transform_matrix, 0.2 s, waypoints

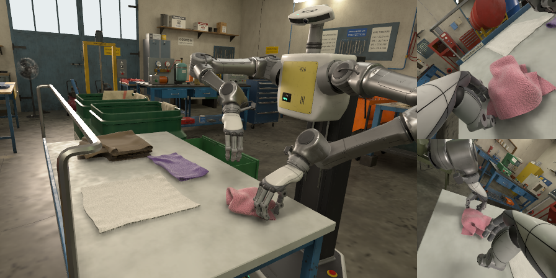R 510 171 929, -1 0 -100, 40 92 0, 38, tips 14 23 134, 25 78 135, 6 77 135, -11 78 131. L 507 388 825, 6 0 -100, -100 -6 -6, 39, tips 14 -23 134, 25 -78 136, 7 -78 136, -11 -78 132. Base. Camera 977 976 1236, -40 -88 -26, -92 40 4
right matrix: -0.916 0.401 -0.005 0.510 0.401 0.916 -0.003 0.171 0.004 -0.005 -1.000 0.929; gripper: 0.038; thumb: 0.014 0.023 0.134; index: 0.025 0.078 0.135; middle: 0.006 0.077 0.135; ring: -0.011 0.078 0.131
left matrix: 0.058 -0.996 0.064 0.507 -0.998 -0.058 -0.002 0.388 0.005 -0.064 -0.998 0.825; gripper: 0.039; thumb: 0.014 -0.023 0.134; index: 0.025 -0.078 0.136; middle: 0.007 -0.078 0.136; ring: -0.011 -0.078 0.132
base: 0.000 0.000 0.000

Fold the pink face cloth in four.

right matrix: -0.916 0.401 -0.005 0.510 0.401 0.916 -0.003 0.171 0.004 -0.005 -1.000 0.928; gripper: 0.039; ring: -0.011 0.078 0.132
left matrix: 0.073 -0.995 0.068 0.507 -0.997 -0.073 0.002 0.386 0.003 -0.068 -0.998 0.823
